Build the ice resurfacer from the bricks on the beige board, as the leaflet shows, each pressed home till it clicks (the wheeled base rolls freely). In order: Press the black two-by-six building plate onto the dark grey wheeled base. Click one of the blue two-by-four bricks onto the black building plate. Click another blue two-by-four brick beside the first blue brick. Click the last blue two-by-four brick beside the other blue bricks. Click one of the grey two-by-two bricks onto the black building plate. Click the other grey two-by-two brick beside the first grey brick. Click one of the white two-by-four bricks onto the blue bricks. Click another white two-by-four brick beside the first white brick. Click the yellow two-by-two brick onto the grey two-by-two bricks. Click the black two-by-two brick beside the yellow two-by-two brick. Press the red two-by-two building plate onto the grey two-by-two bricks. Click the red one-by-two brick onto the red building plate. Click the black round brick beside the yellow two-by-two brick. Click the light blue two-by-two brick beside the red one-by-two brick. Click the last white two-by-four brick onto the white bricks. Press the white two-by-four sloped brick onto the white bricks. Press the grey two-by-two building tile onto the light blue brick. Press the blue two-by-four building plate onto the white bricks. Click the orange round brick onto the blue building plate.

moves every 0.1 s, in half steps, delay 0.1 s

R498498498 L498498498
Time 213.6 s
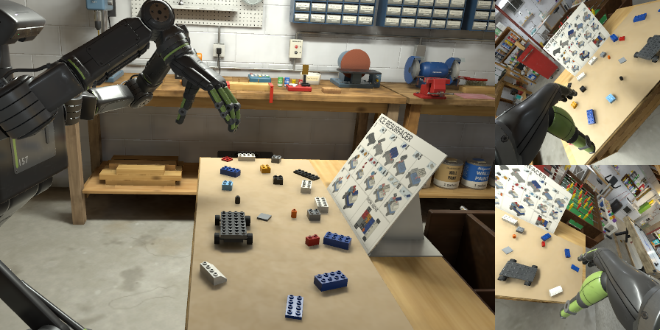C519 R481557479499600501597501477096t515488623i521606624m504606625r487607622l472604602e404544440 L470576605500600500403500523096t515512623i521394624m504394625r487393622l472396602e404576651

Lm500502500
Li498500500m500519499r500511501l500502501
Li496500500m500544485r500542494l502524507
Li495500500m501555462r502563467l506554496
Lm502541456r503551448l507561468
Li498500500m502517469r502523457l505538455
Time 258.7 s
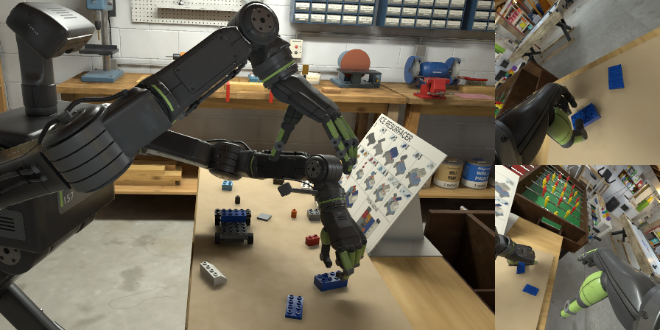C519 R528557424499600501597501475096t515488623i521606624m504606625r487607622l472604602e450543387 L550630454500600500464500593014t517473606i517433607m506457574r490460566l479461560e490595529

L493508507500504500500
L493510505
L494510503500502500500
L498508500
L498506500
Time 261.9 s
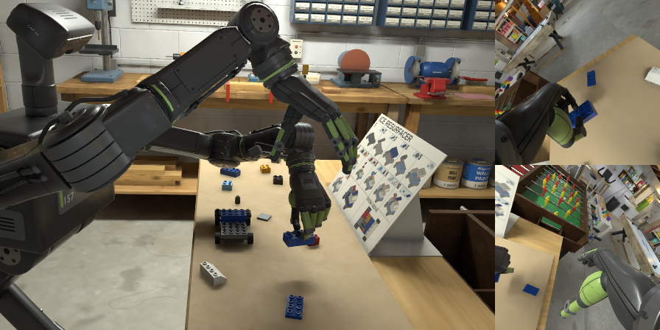C519 R528557425499600501597501476096t515488623i521606624m504606625r487607622l472604602e450544387 L531615472501600500476500597008t518469607i518438609m506455563r490458556l478458551e487595553

L406488583500516502500
L406492581500516502500
L412498578500516502500
L420504569500516502500
L437510555500512502500
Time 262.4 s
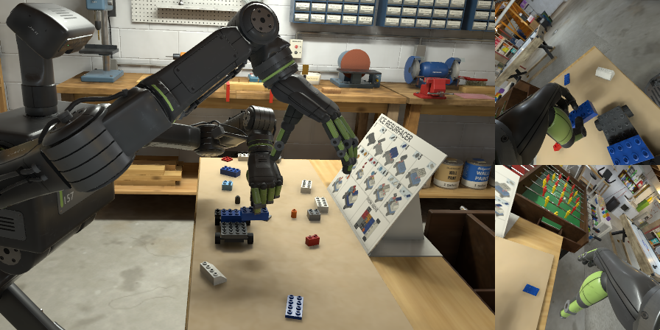C519 R528557425499600501597501476096t515488623i521606624m504606625r487607622l472604602e450544387 L507613495501600500490500600008t518469607i518438609m506455563r490458556l478458551e473595579

L454514536501508504500
L474516520
L487512508
L494504503502502500500
hold
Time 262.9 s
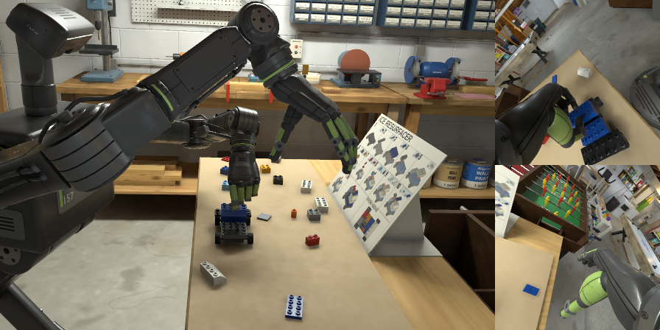C519 R528557425499600501597501476096t515488623i521606624m504606625r487607622l472604602e450544388 L497617504500600500497500600008t518469607i518438608m506455563r490458556l478458551e463594589

L498498498500500500500
hold
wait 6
L501500496500500498500
L503504496
L501512496498500498500
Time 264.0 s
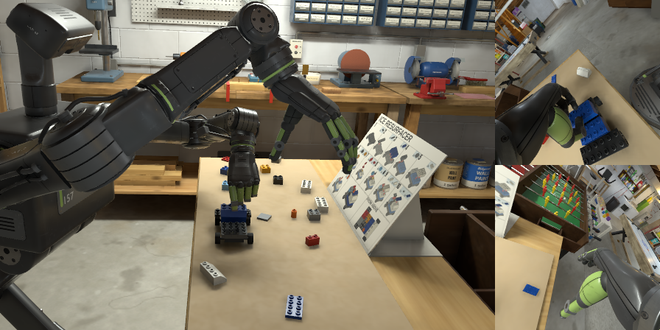C519 R528557425499600501597501476096t515488623i521606624m504606625r487607622l472604602e450544388 L497617504500600500497500600008t518469607i518438609m506455563r490458556l478458551e463594589

L498518498
L496520501
L498518500
L498514500
L498510500
